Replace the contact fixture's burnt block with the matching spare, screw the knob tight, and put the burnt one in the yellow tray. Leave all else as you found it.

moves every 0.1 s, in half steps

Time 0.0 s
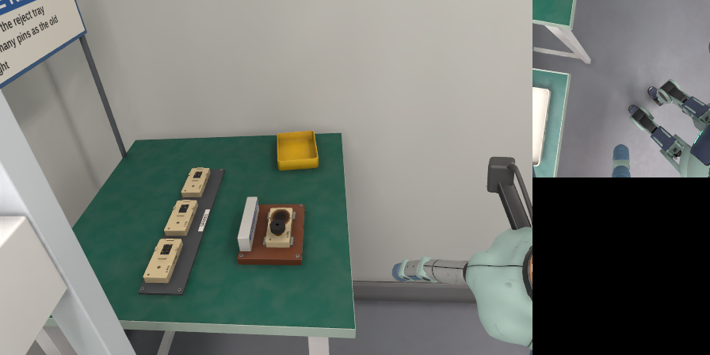C535 R542588312505584554590520461142t500418647i571541647m429541647e600473282

Rt500501500i499500500m501500500
R500500502500514510500t500512500i490494500m510494500
R499498506499536529500
R499496508496560545500t500511499i491495499m509495499
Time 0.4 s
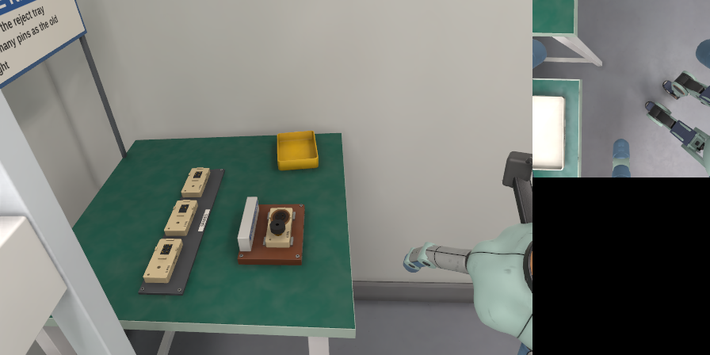C535 R542588313502585553578531446126t500429647i561535647m439535647e602473282

R500496512494578558500t500507499i491495499m509495499
R500496514493590564500t500506500i490495500m510495500
R500496514493598566500t500505500i490494500m510494500
R500496512491600564500t500506500i489494500m511494500
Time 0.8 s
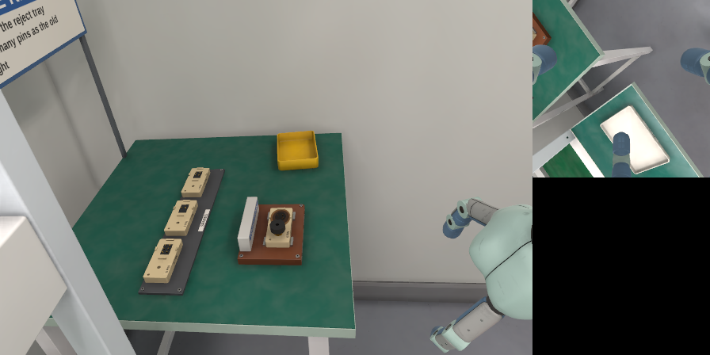C535 R542587315496587548517548414107t500436647i552530647m448530647e608472282

R498496513487598563500t500507500i490494500m510494500
R498496514484598562500t500508500i490494500m510494500
R498496514484600558500t500508500i496497500m504497500
R498496513482602558500t500508500i496497500m504497500
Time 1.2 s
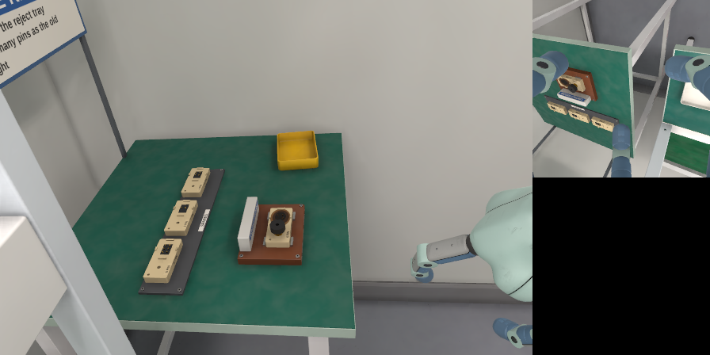C535 R542586318488589543428522435083t500446646i541524647m459524647e612472282

R498496513480602558500t500509500i496498500m504498500
R500496514479600554500t500509500
R500498514477600553500t500505500i490495499m510495499
R500498512475604553500t500518496i474485492m526485492
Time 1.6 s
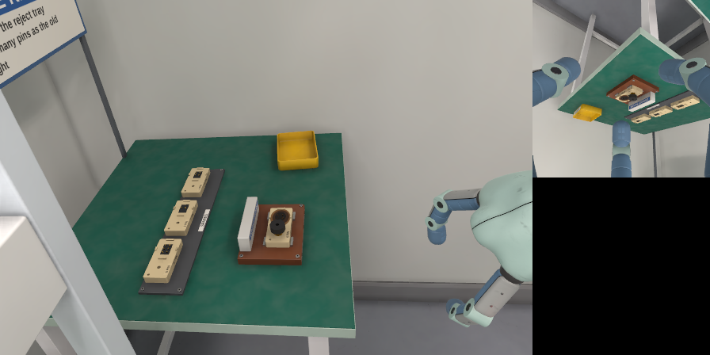C535 R541586321483590540402484494071t500455647i537522647m463521647e615471281

R500496512474604551500t500508499i491495498m509495498
R498496513472602549500t500499500i508504501m492504501
R498496513470602550500t500492502i516509504m484509504
R500496512470602548500
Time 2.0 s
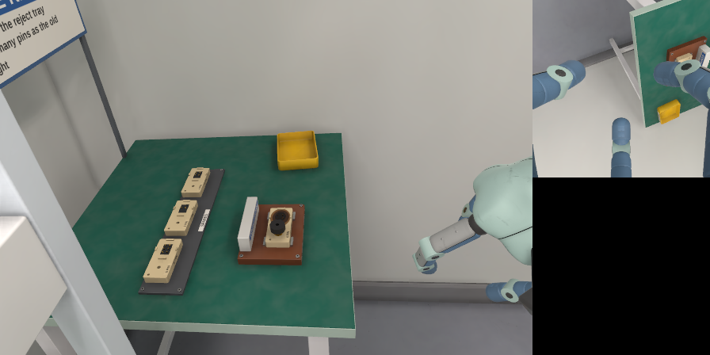C535 R541585324476591535448458574066t500458646i535520646m465520646e617471279

R500496512469602546500
R500498512467602544500
R500498512465602545500
R498496511463604543500
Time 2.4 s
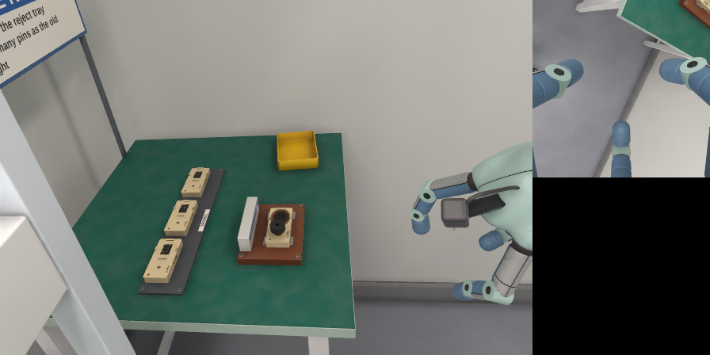C535 R541584326472591532519473594070t500457646i537522647m463522647e618471278

R500496510462602541500
R500498510462602539500
R500498510462602539500
R500496510462600537500
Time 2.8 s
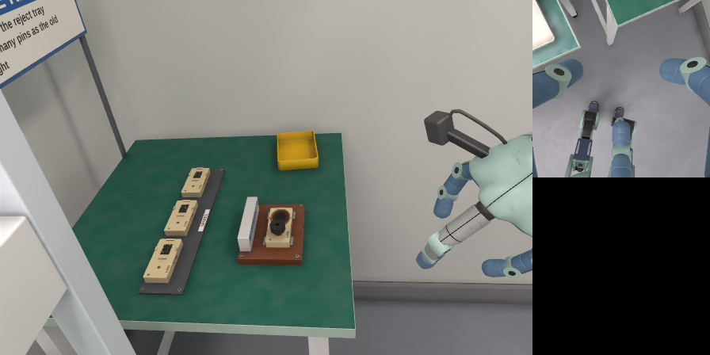C535 R540584328468590528588518545070t500457646i537522647m462522647e618471277

R500496510461598535500
R500498510465586530500
R499500508472570523500
R499500504482544515500
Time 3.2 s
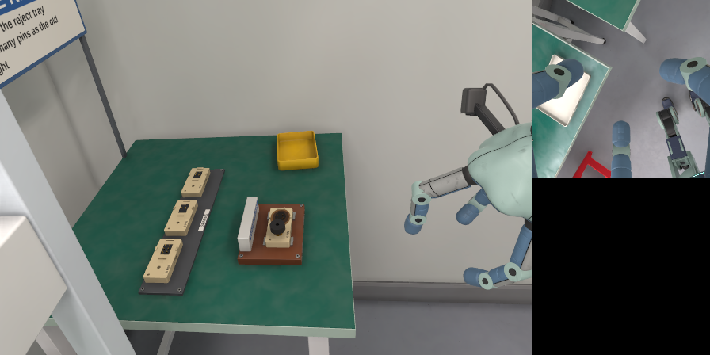C535 R540583330465590526590540483070t500457646i537522647m462522647e618471277

R500500500491518508500
hold
hold
hold
B501499501
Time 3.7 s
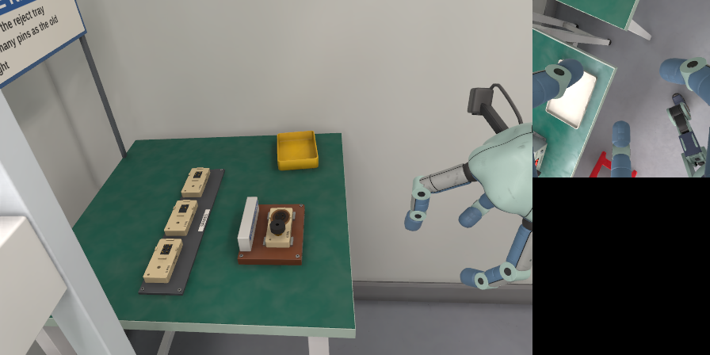C535 R540583330464590526589541479070t500457646i537522647m462522647e618471277

B502497503
R500500502 B504494506
B507490509
B510487512
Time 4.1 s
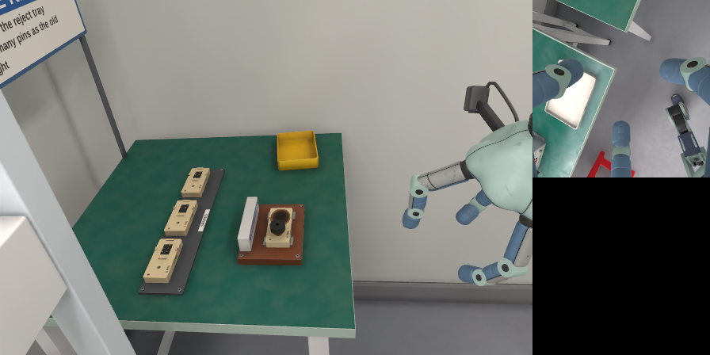C535 R540583331464590525589541480070t500457646i537522647m462522647e618471280

B512484515
B514481517
B516478520
R500500502 B517476522
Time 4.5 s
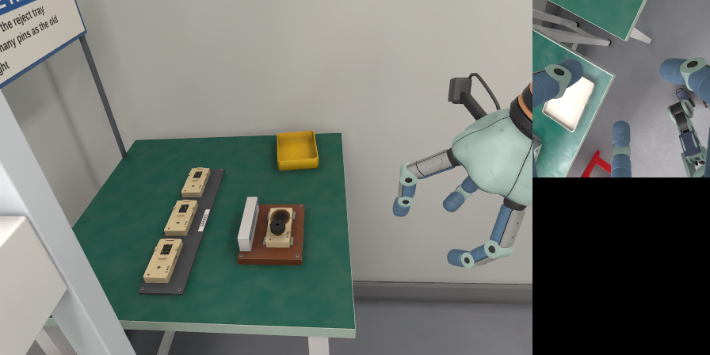C535 R539583338463590523590541485070t500457646i537522647m462522647e620471290

B519474525
B521472527
B523470529
B524468530
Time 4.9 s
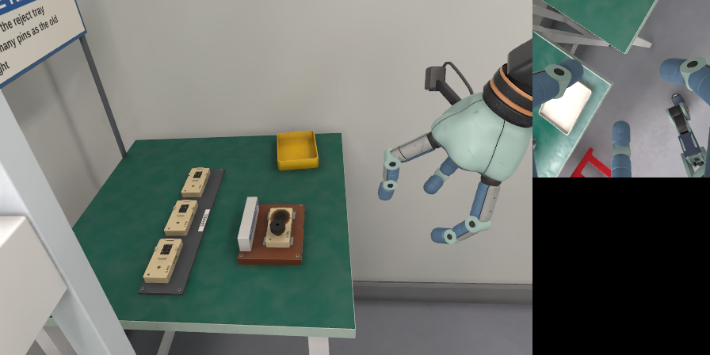C535 R536583347461590520591541492070t500457646i537522647m462522647e621471305

B526465532
B527464534
B528463535
B529463535
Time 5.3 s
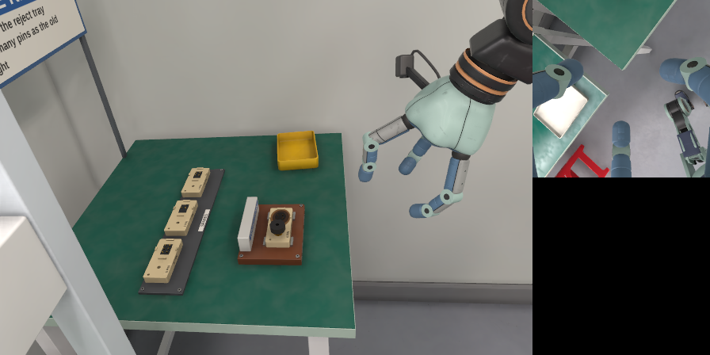C535 R532583358459590516591541501070t500457646i537522647m462522647e620471325

B529463536
B529462537
B529462537
B529461536
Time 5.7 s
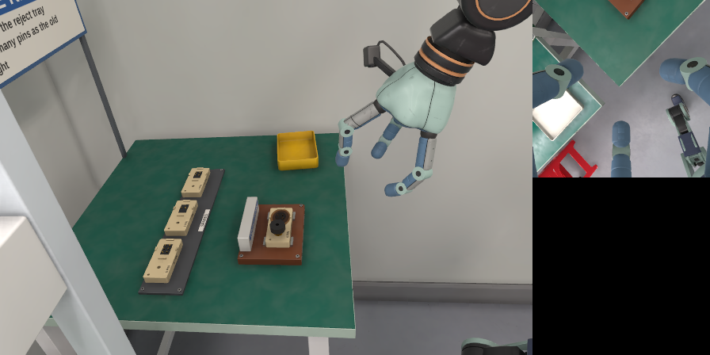C535 R526583369458590511590541511070t500457646i537522647m462522647e617471346

B529461536
B529462535
B528464535
B527465534
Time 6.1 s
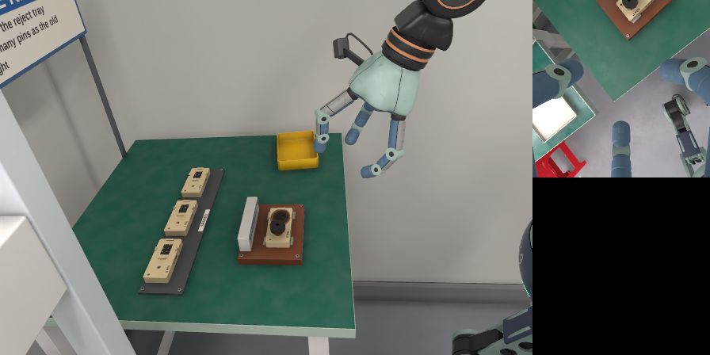C535 R518583379457590507589541521070t500457646i537522647m462522647e612471366

B525466532
B524468530
B522470528
B521472527
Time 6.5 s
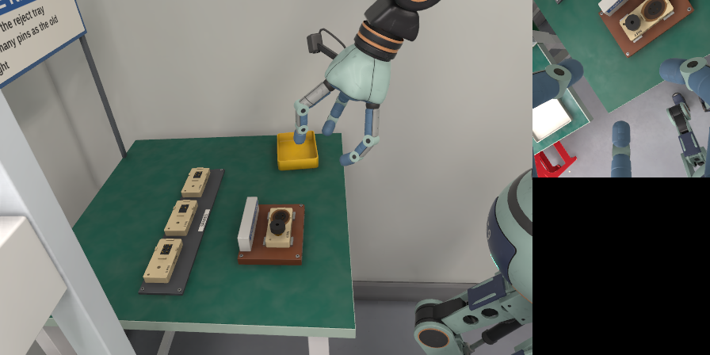C535 R512583387456590503586541529070t500457646i537522647m462522647e606471383

B519475524
B518476522
B515479520
B513482517
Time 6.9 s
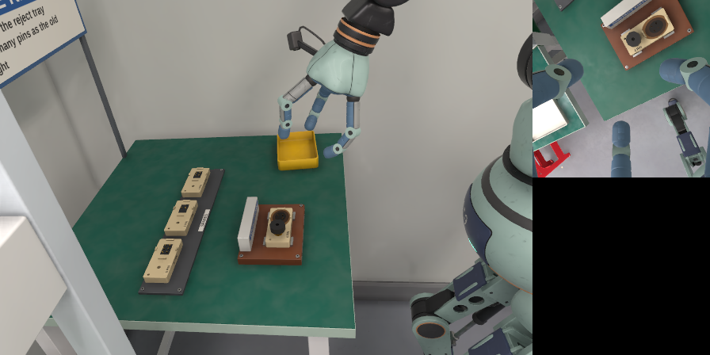C535 R507583392456590500584541535070t500457646i537522647m462522647e600471395

B511485514
B509488511
B506491508
B504494505
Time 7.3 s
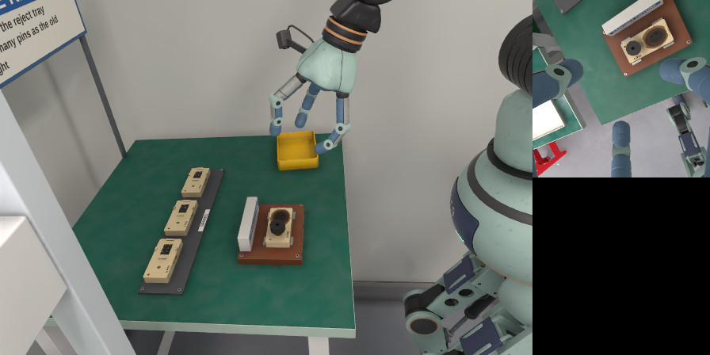C535 R503583396456590498583541538070t500457646i537522647m462522647e597471401

hold
hold
hold
R502502500
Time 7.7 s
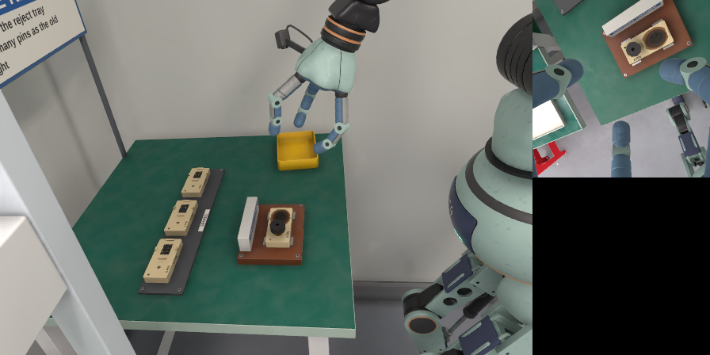C535 R503583396456590498583541538070t500457646i537522647m462522647e597471402

R502514502e500512500
R502528500e500530500
R502542500e500542500
R502546500500500500500e496546501
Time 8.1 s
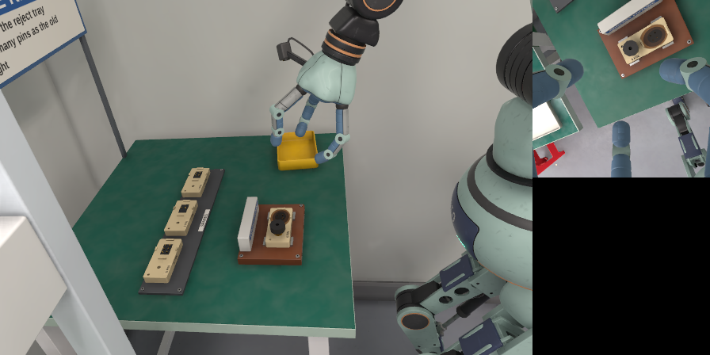C535 R503589396456590498583541538070t500457646i537522647m462522647e596476402

R498546500e498544500
R496544501e500544500
R498540500e500542500
R500540500e500540500
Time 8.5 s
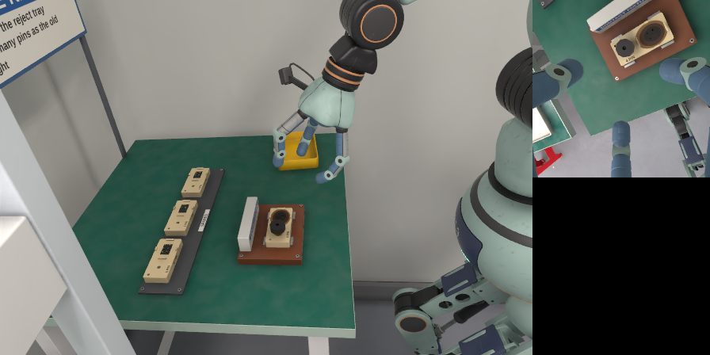C535 R503598396457590498583541538070t500457646i537522647m462522647e596486402

R500538500e500540500
R498538500e500538500
R498540500e498538500
R500542500e498540500
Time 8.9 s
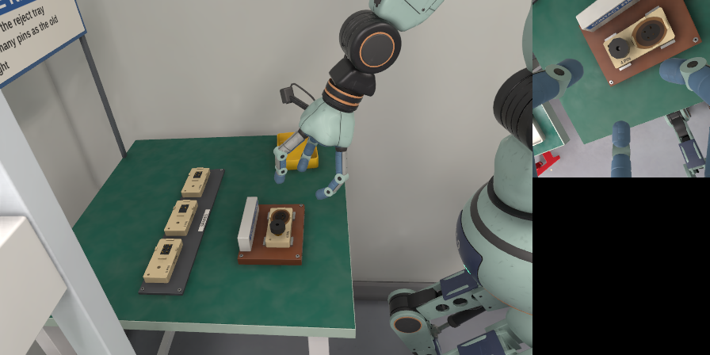C535 R503607396457590498583541538070t500457646i537522647m462522647e595494402

R500536500e504540501
R500524500e513538502
R500510500
hold
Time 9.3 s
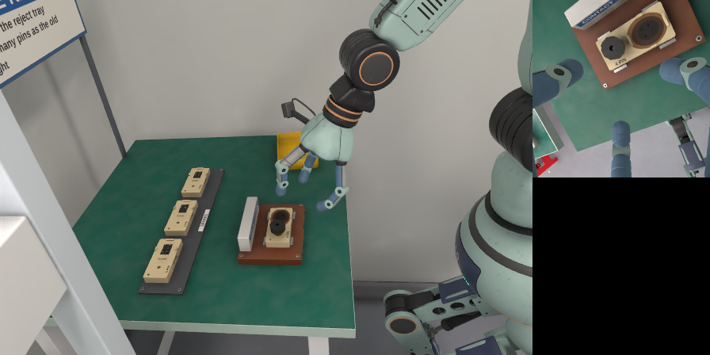C535 R503613396456590498583541538070t500457646i537522647m462522647e597502402

hold
hold
hold
R490508500499502494500t500505500i496498500m504498500
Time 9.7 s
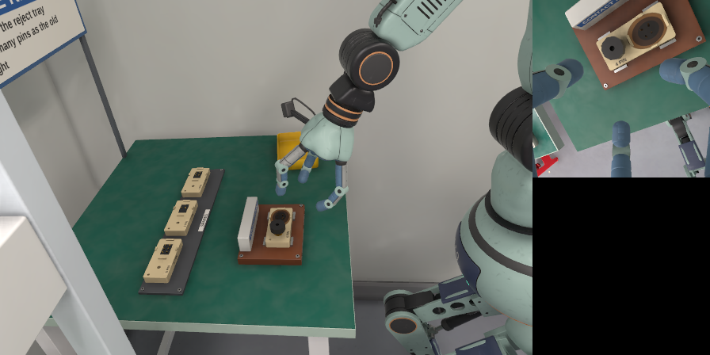C535 R503613396456590498583541538070t500457646i537522647m462522647e597501402

R479516497500504486500t500512500i490494500m510494500
R469522495500506476500t500512500i490494500m510494500
R465524496499508468500t500504499i494496499m506496499
R463528496498508462500t500518494i477487491m523487491
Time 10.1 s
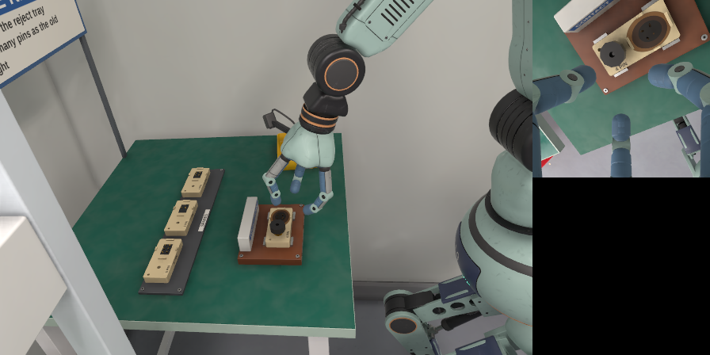C535 R497618395472596499590526534049t500468646i529516647m471516647e583503402

R461528497499510460500t500506499i493496498m507496498
R461528497500510465500t500517494i480489491m520489491
R467526498502506473500t500492503i509505504m491505504
R482528499500504486500
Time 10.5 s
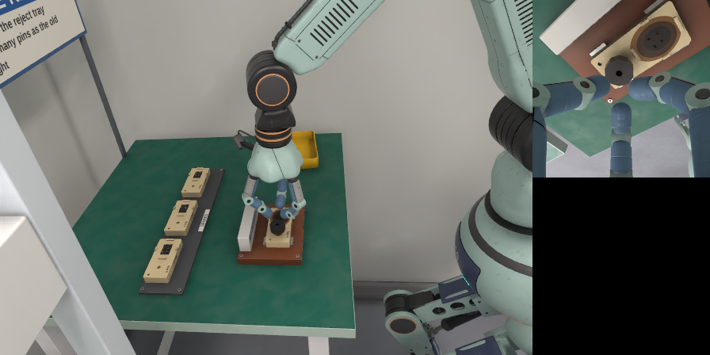C535 R490624395498600500596502528017t500481642i513508641m487508641e562510400

R494530499499502496500
R500530500
R502528500
R500524500
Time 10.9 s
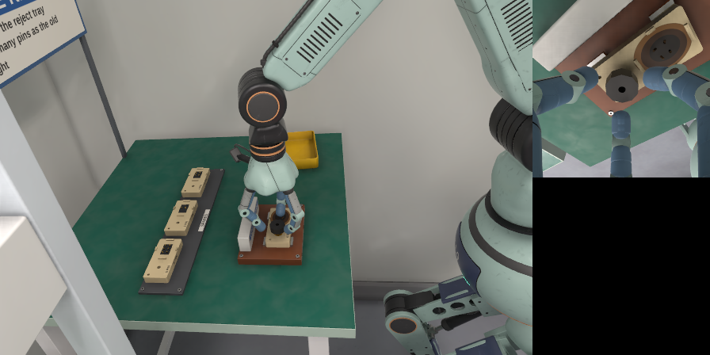C535 R489630394500600500596500528043t500470646i525515646m475515646e557513400

R500518500
hold
hold
hold
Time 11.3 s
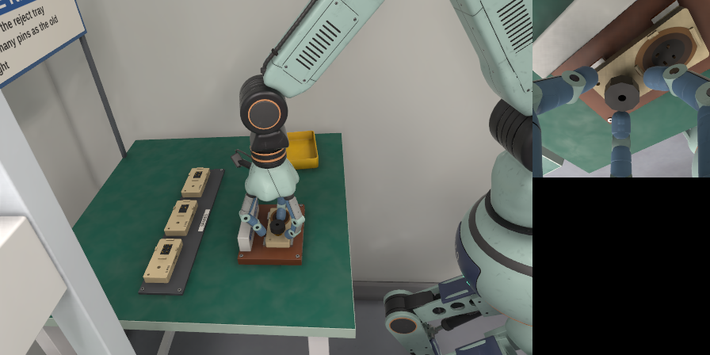C535 R489632394500600500596500528043t500470646i526515646m474515646e556514400

R500502502500498500500t500504500i496498500m504498500
R502504502500496500500
R502504500500496500500t500504500
R500502500500496500500t500504500i496498500m504498500
